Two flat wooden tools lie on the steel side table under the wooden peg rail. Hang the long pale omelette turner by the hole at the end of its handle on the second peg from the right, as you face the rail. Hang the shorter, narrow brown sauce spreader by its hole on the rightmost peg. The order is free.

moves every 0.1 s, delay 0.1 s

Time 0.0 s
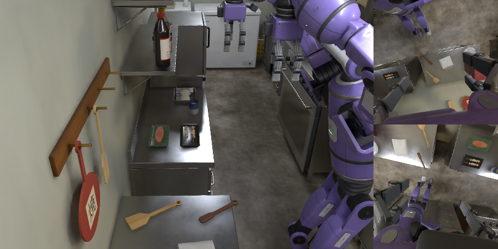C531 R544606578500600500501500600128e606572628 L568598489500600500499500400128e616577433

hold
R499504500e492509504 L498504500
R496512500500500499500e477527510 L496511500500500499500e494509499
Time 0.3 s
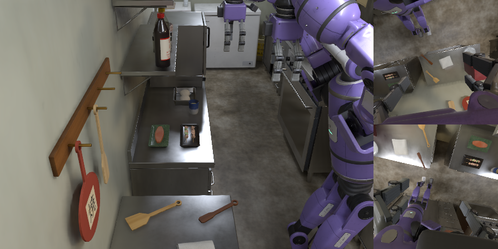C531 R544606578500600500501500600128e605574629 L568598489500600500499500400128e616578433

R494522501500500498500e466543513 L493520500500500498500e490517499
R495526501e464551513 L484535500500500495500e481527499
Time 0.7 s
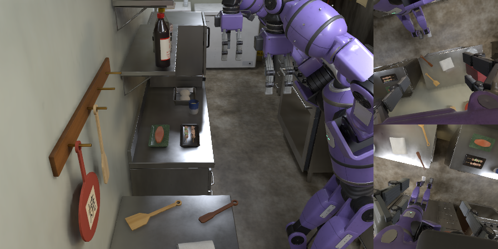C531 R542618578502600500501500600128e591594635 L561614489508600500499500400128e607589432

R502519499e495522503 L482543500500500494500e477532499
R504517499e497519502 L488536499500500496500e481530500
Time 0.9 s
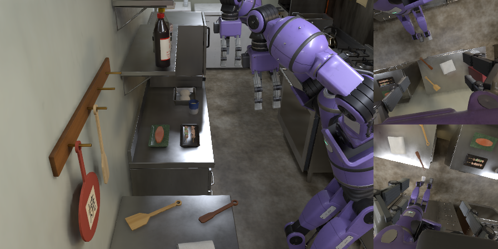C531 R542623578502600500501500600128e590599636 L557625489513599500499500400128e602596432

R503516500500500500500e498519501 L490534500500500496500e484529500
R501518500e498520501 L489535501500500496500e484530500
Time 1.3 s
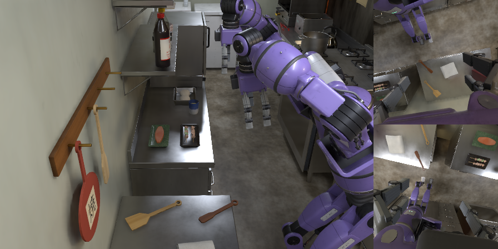C531 R543631578501600500501500600128e589608636 L552640489519598500499500400128e595609433

R502517500e500519502 L492532499500500497500e488527500
R503514500e499518500 L494527500500500498500e490525500
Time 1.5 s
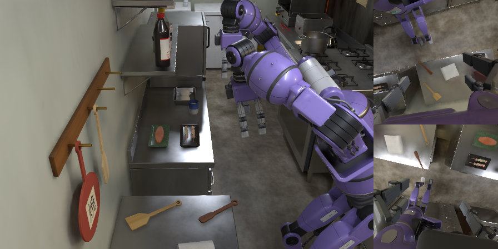C531 R543635578501600500501500600128e589612637 L550647489521598500499500400128e592615433

R503509500e500515499 L496517500500500498500e493520501
hold
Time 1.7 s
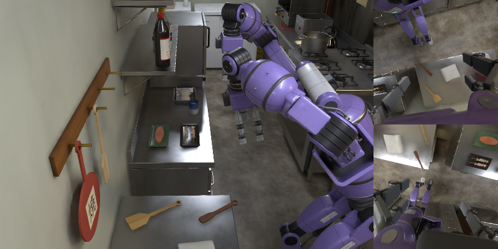C531 R544637578500600500501500600128e589615637 L549651489523597500499500400128e590620433

R501500500500500501500
hold
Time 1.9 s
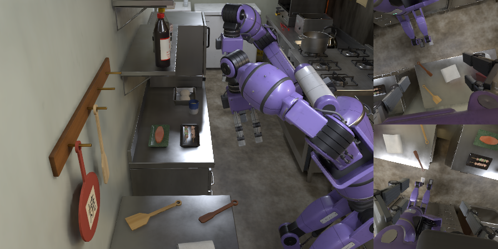C531 R544637578500600500501500600128e590615637 L549651489523597500499500400128e590620433

R500501500
hold
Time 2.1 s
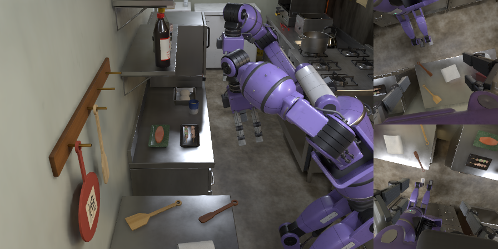C531 R545636578499600500501500600128e590615637 L549651489523597500499500400128e590620433

R499501501 L498503500
R500501504 L496506502500499500500e495505499
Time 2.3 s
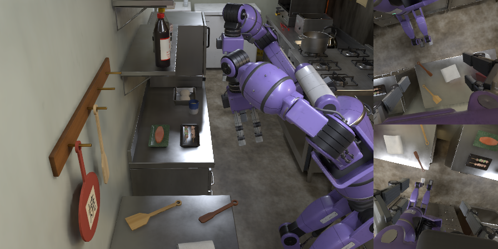C531 R544637578500600500501500600128e590616637 L549652489523597500499500400128e590620433

R500500510500500502500 L493512505500498501491e490510499
R499500518500500504500 L486523509499497502500e484515500
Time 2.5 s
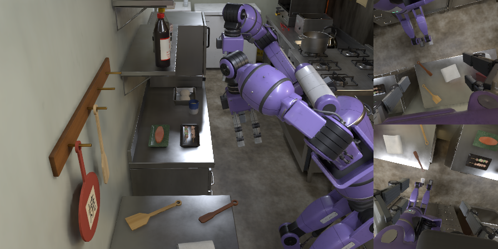C531 R544637580498600500501500600128e590616638 L547654490522597500500500400128e588622433

R499501526500500506500 L478534512499496502482
R499501534500500508500 L473541516499495502500
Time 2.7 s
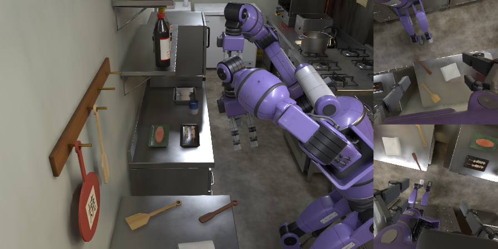C531 R544637585494600500501500600128e593618642 L543661493521598499503499400115e584625434

R499501537500500508500 L471545517499493503485
R499501534500500508500 L470547518499493503500e481508511
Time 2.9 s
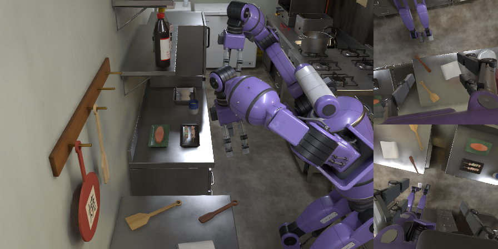C531 R544637594487599500501500600128e597622648 L536671497519598499509498400103e579628435

R499501527500500507500 L469548517499493503488e480508513
R499500518500500504500 L468548517499494504500e479510514
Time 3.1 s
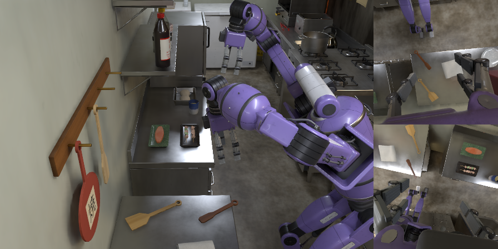C531 R544637600482598500501501600128e600625652 L530681501518598499514497401093e575629439

R499500510500500502500 L469548517500494504489e479511515
R499500504 L468548517500493504500
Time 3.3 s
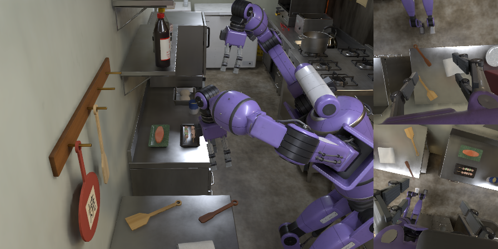C531 R544637602480598499501501600128e601626654 L523692505516599499518497402084e570632442

R500500501 L468547518500493504489
L469547517499493504500
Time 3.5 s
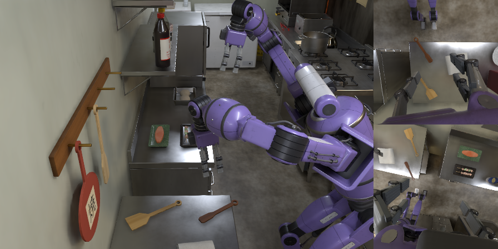C531 R544637603480598499501501600128e601626654 L516702509513599500523497403074e565636447

L469547517499493504491e478517521
L469547517500493504500e478518523
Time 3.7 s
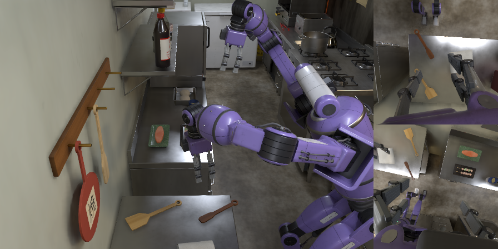C531 R544637603480598500501501600128e601626654 L510712512511599499528496404066e559640452

L470546517500493504494e479519524
L469547517500494504500e479523525
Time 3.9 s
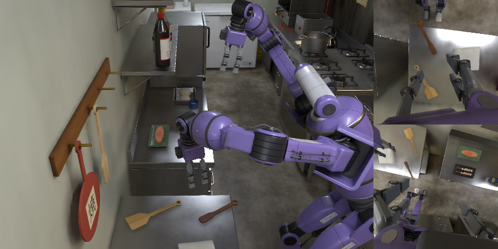C531 R544637603480598500501501600128e601626654 L503723516509600500533497406059e555644457

L468548518500494504500e479526528
L468548518500493504500
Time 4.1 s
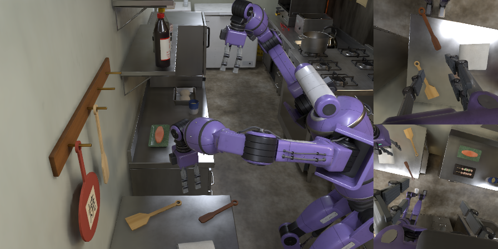C531 R544637603480598500501501600128e601626654 L496733520507600500538497407060e550650463

L469547517500493504500
L469546517500493504500
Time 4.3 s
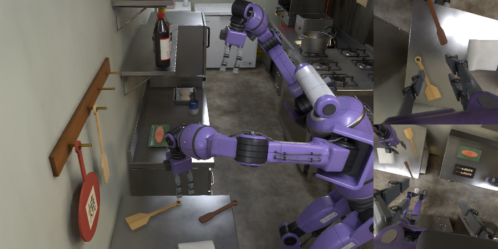C531 R544637603480598500501501600128e601626654 L490744524505600500543498410060e546657470

L469546517500493504500
L471543516500494504500
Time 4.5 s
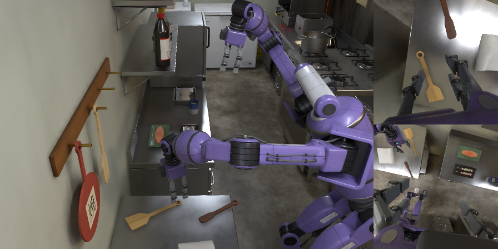C531 R544637603480598500501501600128e601626654 L483754528504600500547498412060e543666477

L475538514500496504500
L481529511500498503500
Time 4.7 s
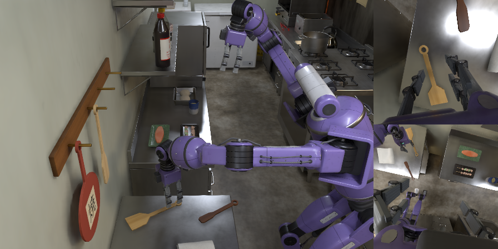C531 R544637603480598500501501600128e601626654 L478763531502600500550499414060e542673484

L486522507500499502500
L491514504
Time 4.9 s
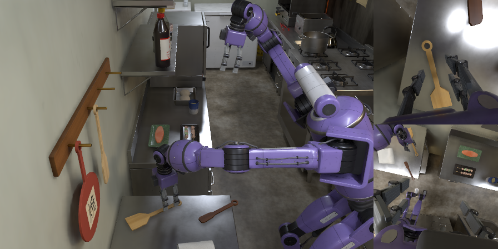C531 R544637603480598500501501600128e601626654 L475768533501600500551500414060e541679489

L495507503
L497502502
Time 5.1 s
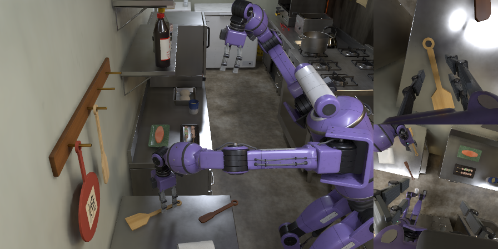C531 R544637603480598500501501600128e601626654 L474769534501600500551500414060e541681491

hold
hold
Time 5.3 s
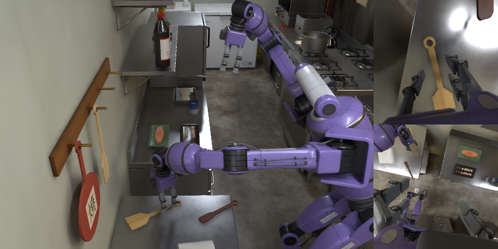C531 R544637603480598500501501600128e601626654 L474770534500600500551500414060e541681491

hold
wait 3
L500502500
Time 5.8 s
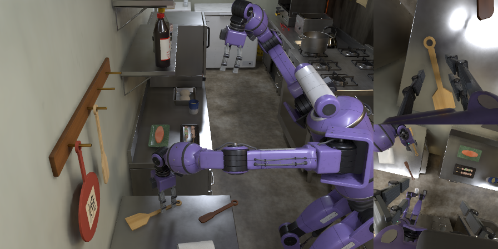C531 R544637603480598500501501600128e601626654 L474770534500600500551500414060e541681491

L500506500
L500511500
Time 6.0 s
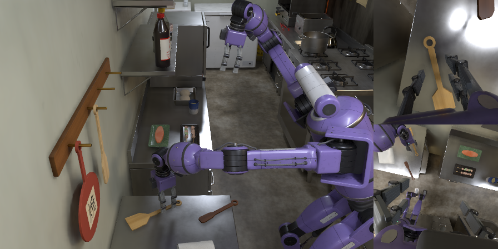C531 R544637603480598500501501600128e601626654 L474771534500600500551500414060e541682492

L500514500
L500514501
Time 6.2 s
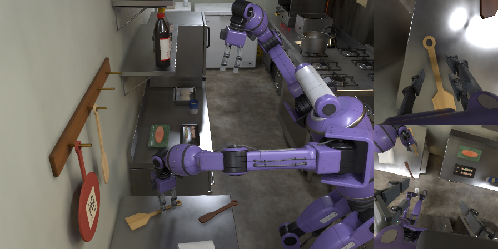C531 R544637603480598500501501600128e601626654 L473774534500600500551500414060e541684492

L500511501
L500508500
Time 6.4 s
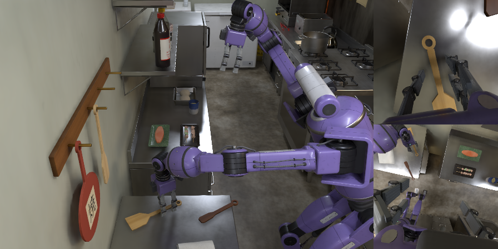C531 R544637603480598500501501600128e601626654 L474776534500600500551500414060e542686493

hold
L500502500
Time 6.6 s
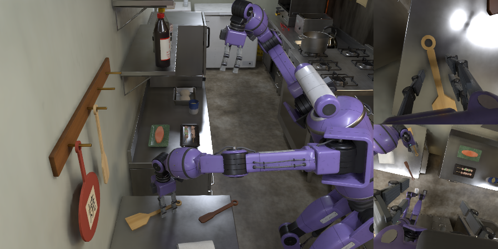C531 R544637603480598500501501600128e601626654 L473777534500600500551500414060e542686494

hold
L500501500500500500460
L500501500500500500460
L500501500500500500490
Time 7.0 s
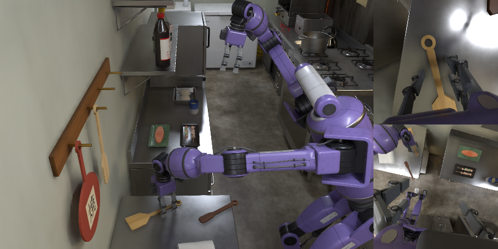C531 R544637603480598500501501600128e601626654 L473777534500600500551500414060e542686494

L500501500500500500490
L500501500500500500490
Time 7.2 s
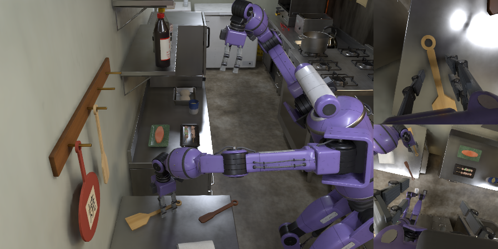C531 R544637603480598500501501600128e601626654 L473777534500600500551500414050e542686494

L500502500500500500460
L500502500500500500467
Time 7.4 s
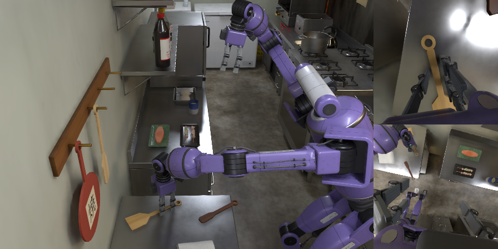C531 R544637603480598500501501600128e601626654 L473777534500600500551500414037e542686494

hold
hold
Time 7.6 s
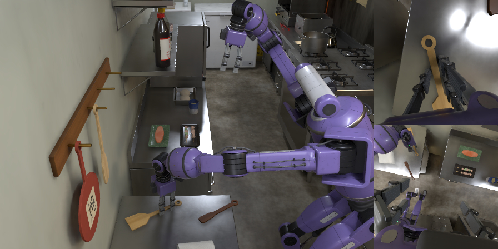C531 R544637603480598500501501600128e601626654 L473777534500600500551500414017e542686494

hold
hold
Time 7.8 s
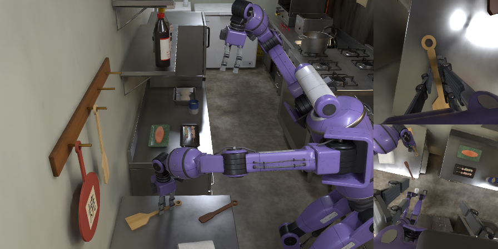C531 R544637603480598500501501600128e601626654 L473777534500600500551500414017e542686494

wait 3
L500496500
L500490500
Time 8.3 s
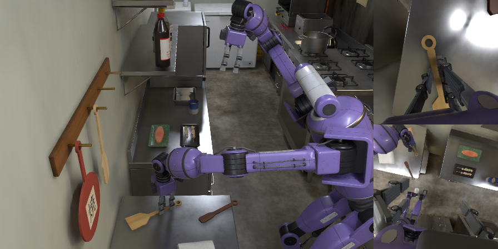C531 R544637603480598500501501600128e601626654 L474777534500600500551500414017e542686493

L499479499502498501500e498481491
L498471499504497501500
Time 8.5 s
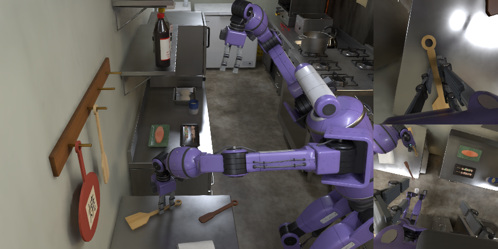C531 R544637603480598500501501600128e601626654 L474774534500600500551500414017e541682492

L496464499508495502500
L496463498513491502500
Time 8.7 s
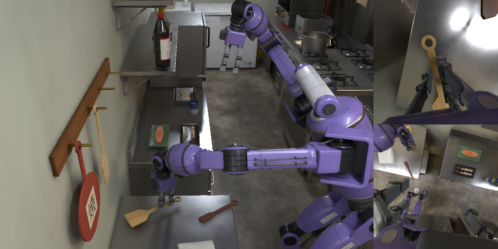C531 R544637603480598500501501600128e601626654 L473767534499600504554504416017e541677487

L494462496518487503500
L492461496521485504500
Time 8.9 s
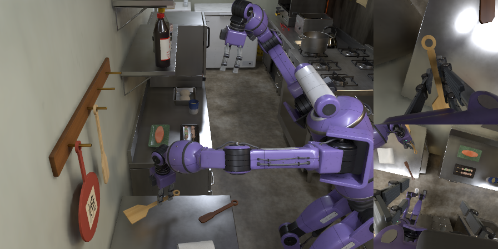C531 R544637603480598499501501600128e601626654 L472759533496599515560514422017e542672477

L491460496522484505500
L492461496522484505500
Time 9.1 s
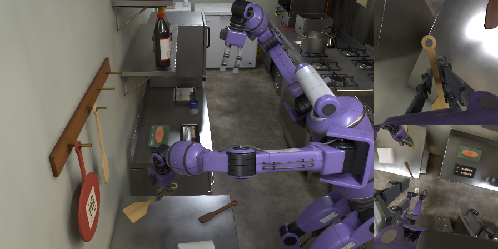C531 R544637603480598499501501600128e601626654 L470750532490595530568528433017e545669467

L493462495522484504500e517490457
L493462495522484504500
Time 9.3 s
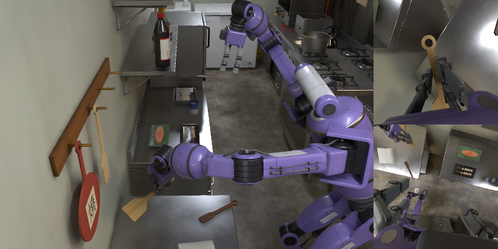C531 R544637603480598499501501600128e601626654 L468742531482589543575541447017e548667457

L492461496522483504500
L492461495522482504500
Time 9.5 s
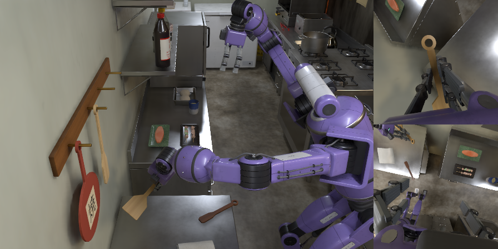C531 R544637603480598499501501600128e601626654 L467734530474580554579550464017e552666449

L493460494522482505500
L494460494522482505500
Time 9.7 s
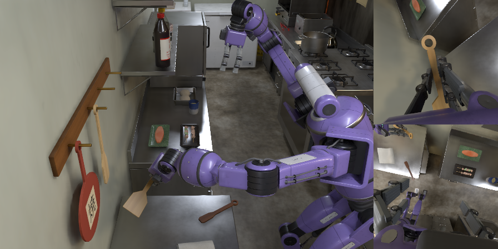C531 R544637603480598499501501600128e601626654 L465725529463569562581557485017e557665442

L494459494521481504500
L493458493521481504500e517478485
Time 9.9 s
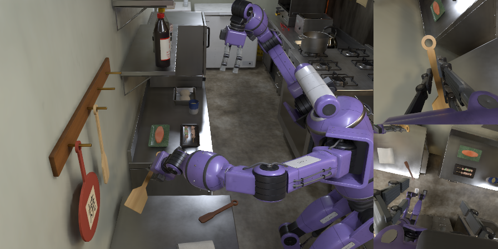C531 R544637603480598499501501600128e601626654 L464716528452557566580560506017e561662437

L494458494521481504500
L495458494521481503500
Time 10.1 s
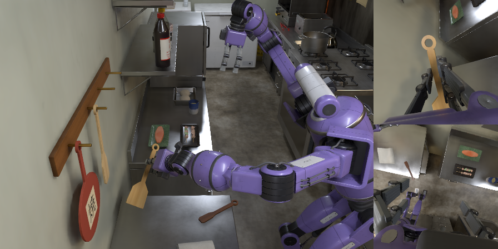C531 R544637603480598500501501600128e601626654 L462707526440545567576559527017e564655435

L495458493520480503500e511446515
L495457492519480503500e510450519
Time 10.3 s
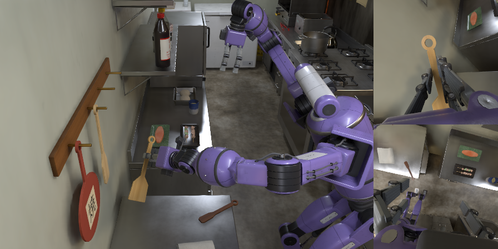C531 R544637603480598500501501600128e601626654 L461697525430533564569554547017e566644438

L494457489519479503500e509463515
L495457489519479502500e507478508
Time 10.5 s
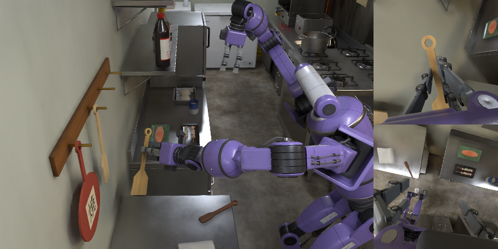C531 R544637603480598500501501600128e601626654 L460688523421522557560547565017e569636441

L496457489519478502500e505489503
L498457490518478503500e502497501
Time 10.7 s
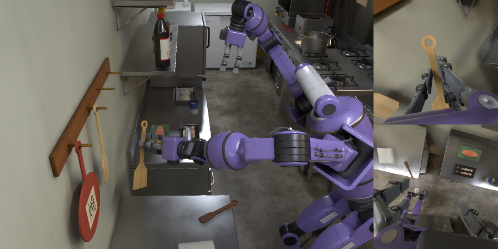C531 R544637603480598500501501600128e601626654 L459678521412514546547537580017e570633441

L499458491518478503500e499500501
L499458491517479502500e497498505
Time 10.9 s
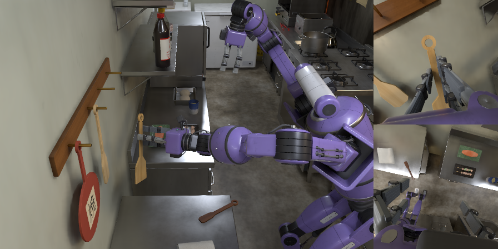C531 R544637603480598500501501600128e601626654 L459669518405507531532526591017e570633441

L500462492516481502500e494499508
L501467492514483502500e494498509
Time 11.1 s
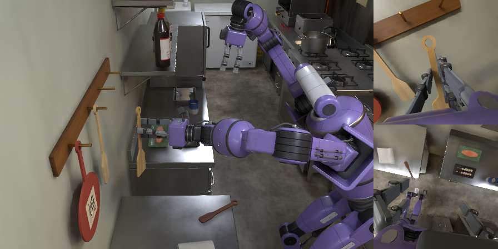C531 R544637603480598500501501600128e601626654 L459660516402503517517514597017e569632443

L500476495510488502500
L500485498506493502500
